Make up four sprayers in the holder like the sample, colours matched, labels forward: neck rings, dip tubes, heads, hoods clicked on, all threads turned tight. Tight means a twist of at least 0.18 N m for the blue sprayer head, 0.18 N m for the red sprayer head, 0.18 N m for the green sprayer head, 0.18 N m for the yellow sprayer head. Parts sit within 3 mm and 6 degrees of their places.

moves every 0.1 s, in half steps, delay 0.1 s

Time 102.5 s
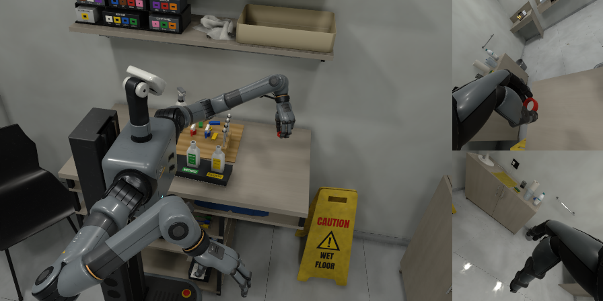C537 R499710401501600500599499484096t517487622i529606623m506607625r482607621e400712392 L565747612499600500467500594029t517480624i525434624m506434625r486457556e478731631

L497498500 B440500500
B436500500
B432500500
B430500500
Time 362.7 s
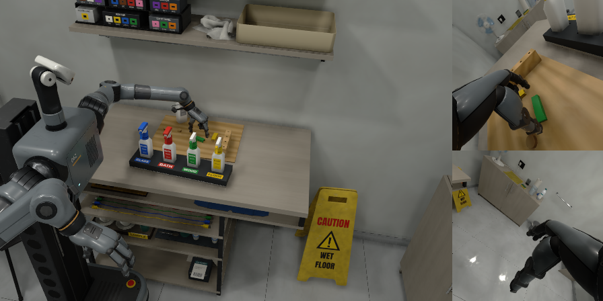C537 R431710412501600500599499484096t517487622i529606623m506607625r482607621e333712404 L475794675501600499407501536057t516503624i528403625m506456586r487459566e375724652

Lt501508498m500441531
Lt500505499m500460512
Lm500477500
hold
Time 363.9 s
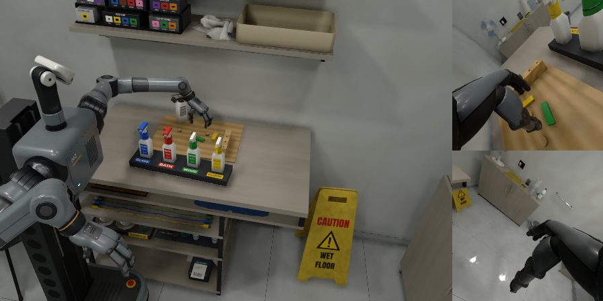C537 R431710412501600500599499484096t517487622i529606623m506607625r482607621e333712404 L475778675500600500407500536063t517494624i527416625m506412625r487459566e373718653

Lt500494500i500505500m500506500
Lt500495500i500503500m500505500
Lt500496500m500504500
Lt499496500i500502500
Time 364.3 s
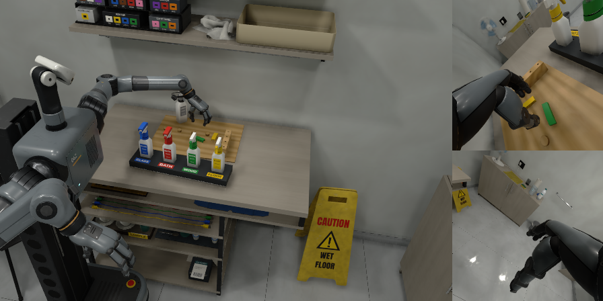C537 R431710412501600500599499484096t517487622i529606623m506607625r482607621e333712404 L475777675499600500407500536051t517488623i526421625m506420625r487459566e373717653

Lt500498500i500502500m500501500
Lt500499500i500501500m500501500 B499500500
Lt500497500i500502500m500502500 B490500500
Lt500499500i500499500m500501500 B476500500
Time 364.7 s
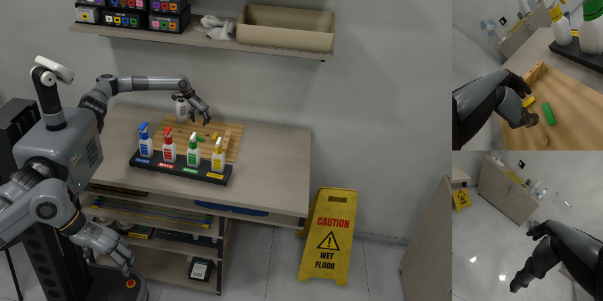C537 R431710412501600500599499484096t517487622i529606623m506607625r482607621e331712404 L475777675499600500407499536045t517485624i526423625m506423625r487459566e371717654

L494498502i500499500 B461500500
Li500499500m500499500 B453500500
B453500500
B463500500
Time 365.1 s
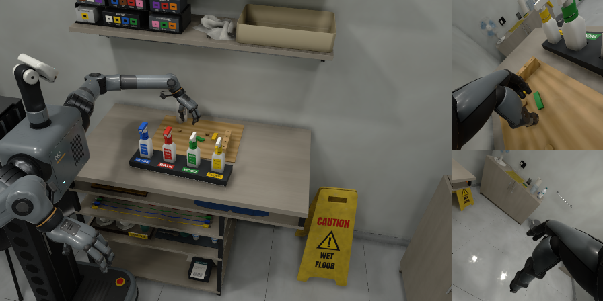C537 R411709416501600500599499484096t517487622i529606623m506607625r482607621e314712407 L455777679500600500407500536045t517484624i526422625m506423625r487459566e354717657

B478500500
hold
hold
hold
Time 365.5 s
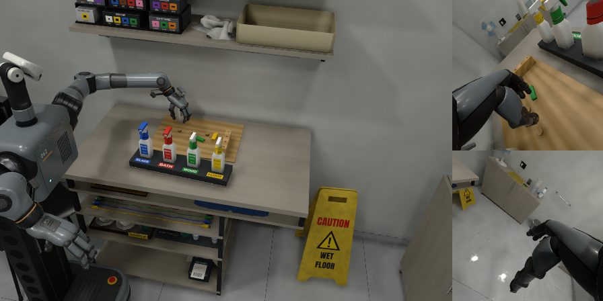C537 R406709417501600500599499484096t517487622i529606623m506607625r482607621e308712408 L450777679500600500407500536045t517484624i526422625m506422625r487459566e348717658

hold
hold
hold
hold
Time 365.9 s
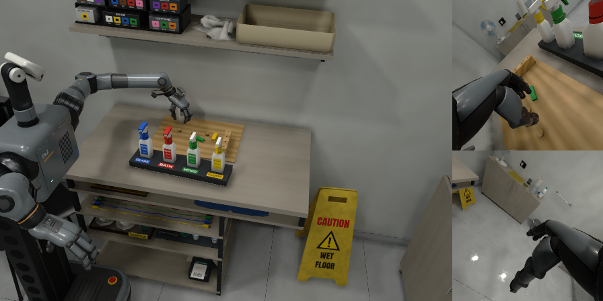C537 R406709417501600500599499484096t517487622i529606623m506607625r482607621e308712408 L450777679500600500407500536045t517484624i526422625m506422625r487459566e348717658

hold
hold
hold
L509512496498490501500
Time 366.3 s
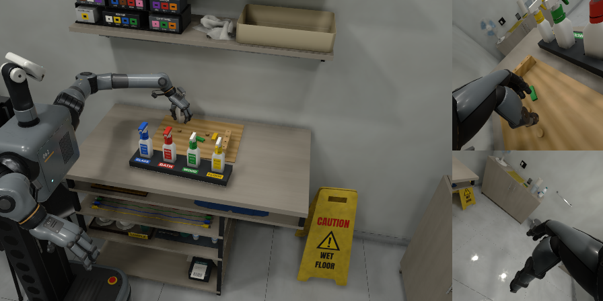C537 R407710416501600500599499484096t517487622i529606623m506607625r482607621e308712408 L451777679499600500407500536045t517484624i526422625m506422625r487459566e348717658

L525526490496480501500
L537536486494472502500
L544542486493466500500
L543542489493462500500
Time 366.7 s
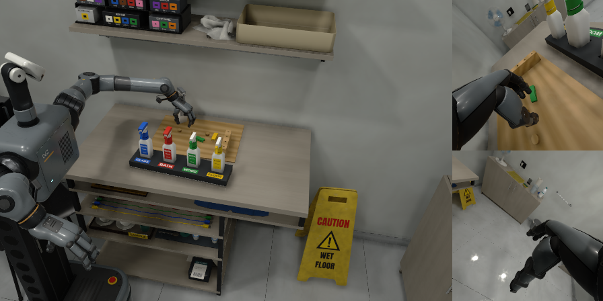C537 R407710416501600500599499484096t517487622i529606623m506607625r482607621e308712408 L456783677498600496402499521045t517484624i526422625m506422625r487459566e351717658

L540538494492462499500
L536532499492462499500
L534528503493460497500
L532522507493460497500
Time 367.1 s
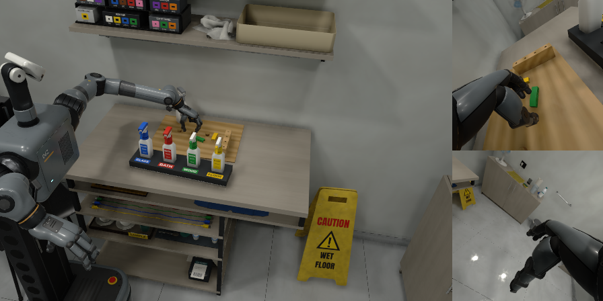C537 R407710416501600500599499484096t517487622i529606623m506607625r482607621e308712408 L465791676500599490400499492045t517484624i526422625m506422625r487459566e357718657

L526518509493462497500
L521514512492462496500
L517510513492462496500e508514497
L514506509492462496500
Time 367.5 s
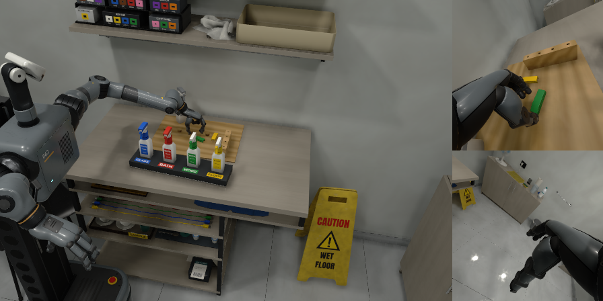C537 R407710416501600500599499484096t517487622i529606623m506607625r482607621e308712408 L470795678506599485407500464045t517484624i526422625m506422625r487459566e361721657

L510502507492462496500
L507502503494462495500
L505500497494462495500
L503502493494462495500
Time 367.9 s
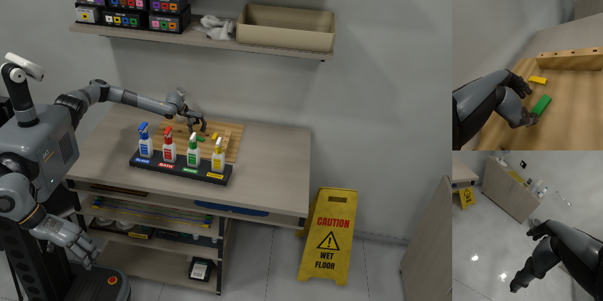C537 R407710416501600500599499484096t517487622i529606623m506607625r482607621e308712408 L473795679513598483420500440045t517484624i526422625m506422625r487459566e361725656

L500500490494462495500
L499500488497462495500
L498502487497464495500
L498500487497470495500
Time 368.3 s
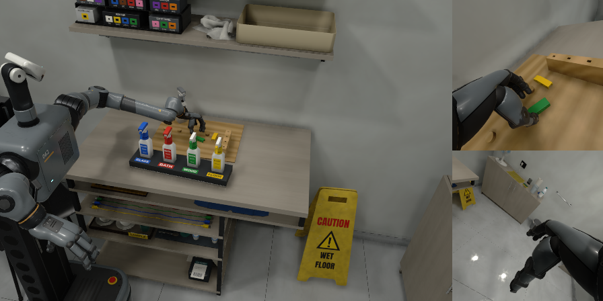C537 R407710416501600500599499484096t517487622i529606623m506607625r482607621e308712408 L473795677522596484440500420045t517484624i526422625m506422625r487459566e359733654

L497500490498478497500
L498500494499488498500
hold
hold
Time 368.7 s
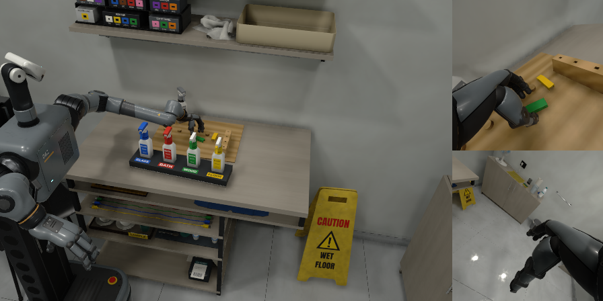C537 R407710416501600500599499484096t517487622i529606623m506607625r482607621e308712408 L473795675526596486452500412045t517484624i526422625m506422625r487459566e358737652

hold
L502504499t500495500i500505500m500505500
L503510500
L503518500t500495500i500505500m500505500
L502522499500498500500t500496500i500505500m500505500
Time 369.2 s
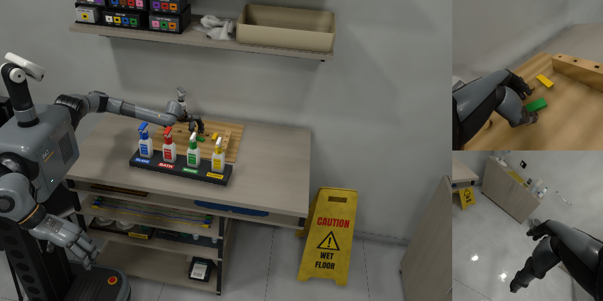C537 R407710416501600500599499484096t517487622i529606623m506607625r482607621e308712408 L473796675526596486452500412037t517480624i526427625m506427625r487459566e359738651

L500522497t500496500i500505500m500505500
L500518500t500496500i500505500m500505500
L501512502t500496500i500505500m500505500
Lt500496500i500505500m500505500
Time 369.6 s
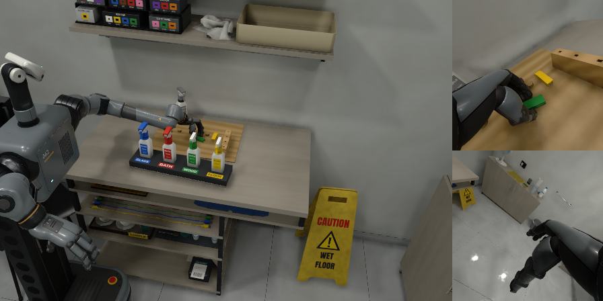C537 R407710416501600500599499484096t517487622i529606623m506607625r482607621e308712408 L473801675526596486453500412027t517476624i525432625m506432625r487459566e360740650

Lt500496500i500505500m500505500
Lt500496500i500505500m500505500
Lt500496500i500505500m500505500
Lt500499500i500501500m500501500
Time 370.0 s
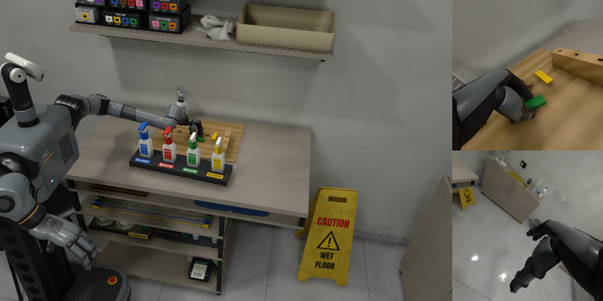C537 R407710416501600500599499484096t517487622i529606623m506607625r482607621e308712408 L474801675526596486453500412018t517473624i525438625m506438625r487459566e360741650

Lt501485496i499507498m500506497r500500499
L500502500t503471489i499513495m500512494r500500497
Lt505462483i499519492m500517491
Lr500500497
Li498520492m500519491r500500497
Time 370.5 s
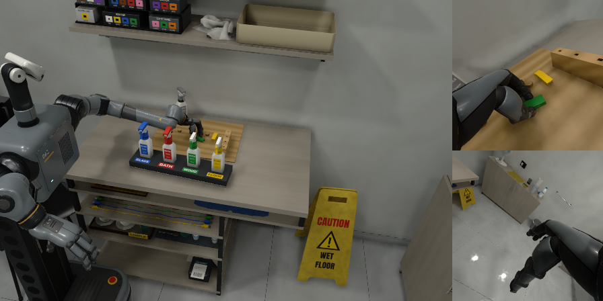C537 R407710416501600500599499484096t517487622i529606623m506607625r482607621e308712408 L474801675526596486453500412015t517470623i525439625m506439624r487459564e360741650

Lt505464483
Lr500500497
hold
L500498500m500519490r500499497
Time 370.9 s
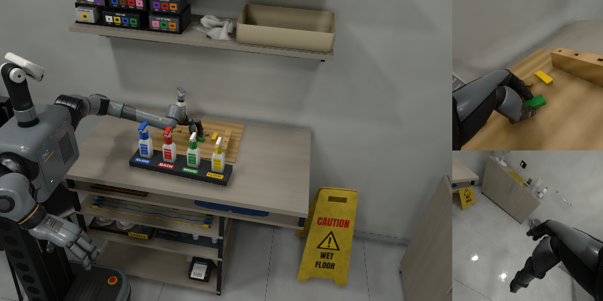C537 R407710416501600500599499484096t517487622i529606623m506607625r482607621e308712408 L474801675526596486453500412014t517470623i525439625m506439625r487459561e360741650

L504480495498504501500
L509456486498512501500e501468514
L520442473498522501500r500499498e508456519
L530438459497532502500
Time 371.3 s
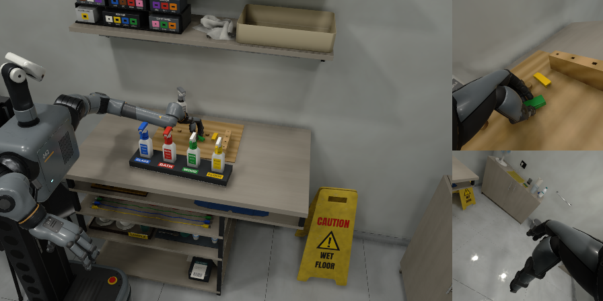C537 R407709417501600500599499484096t517487622i529606623m506607625r482607621e308712408 L474797673525596484449499414014t517469623i525439625m506439625r487458558e360738651

L534440451494536505500
L534440448494536505500
L533440447496536505500
L534438444496538505500
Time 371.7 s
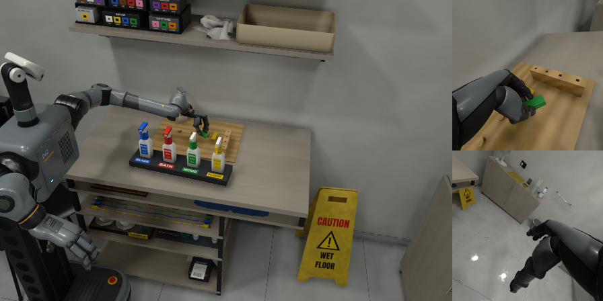C537 R407710416501600500599499484096t517487622i529606623m506607625r482607621e308712408 L481784663517595476430495429014t517469623i525439625m506439625r486457556e364729654

L530436439495538506500
L528436436495536506500
L522436435496536505500
L518436436496536505500
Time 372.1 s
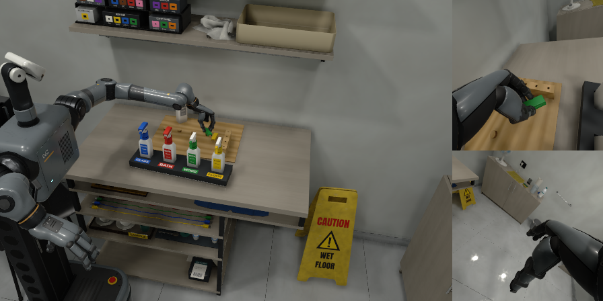C537 R407710416501600500599499484096t517487622i529606623m506607625r482607621e308712408 L487769648504595469412489454014t517469623i525439625m506439625r486457556e373721654

L509440434496536505500
L501444436497536507500
L492450437497538507500
L483456438499538506500
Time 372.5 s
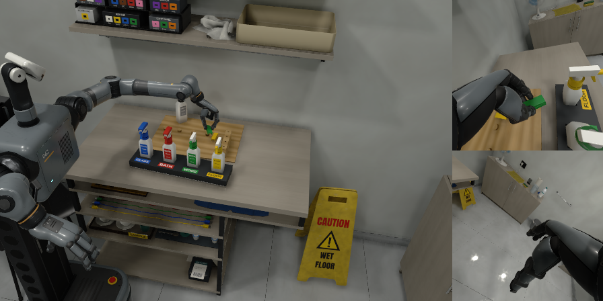C537 R407710416501600500599499484096t517487622i529606623m506607625r482607621e308712408 L488757634491594468403484480014t517469623i525439625m506439625r486457556e379718653

L473464438499536506500
L465468441499536506500
L459474446499536508500
L455478448500534507500
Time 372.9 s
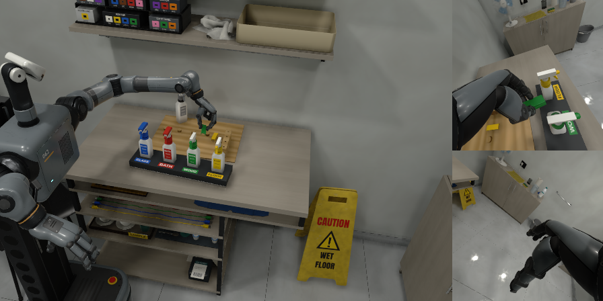C537 R407710416501600500599499484096t517487622i529606623m506607625r482607621e308712408 L482749622479594472402480507014t517469623i525439625m506439625r486457556e380716653

L462488458499528506500
L472498471500520503500
L485502486500510503500
hold
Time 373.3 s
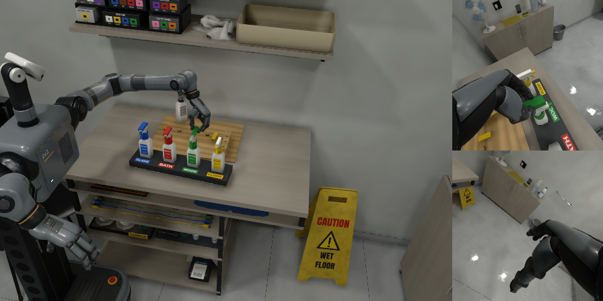C537 R407710416501600500599499484096t517487622i529606623m506607625r482607621e308712408 L474747614472593477406477525014t517469623i525439625m506439625r486457556e380716653

L500500500
Le497490502
hold
hold
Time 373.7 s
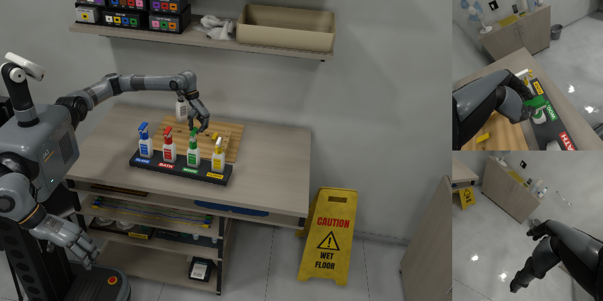C537 R407710416501600500599499484096t517487622i529606623m506607625r482607621e308712408 L474747614471593477406477525014t517469623i525439625m506439625r486457556e379714653

hold
L500504500
L500510500499500498500
L499512498
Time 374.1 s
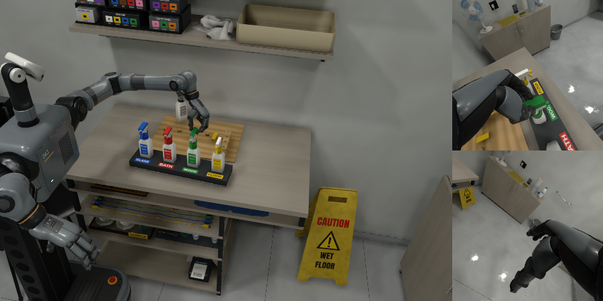C537 R407710416501600500599499484096t517487622i529606623m506607625r482607621e308712408 L474748614471593477406477525014t517469623i525439625m506439625r486457556e379714653

L499508498500500497500
L497504500
L494504502499500496500
L490502503497500492500
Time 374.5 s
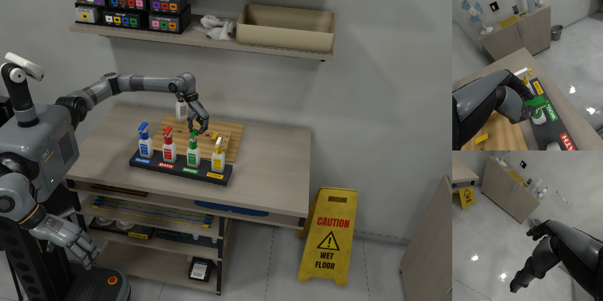C537 R407710416501600500599499484096t517487622i529606623m506607625r482607621e308712408 L473750613473593476405479525014t517469623i525439625m506439625r486457556e377715654

L488504501494500482500
L489504498493500473500
L490504500493500470500
L492504499493500473500
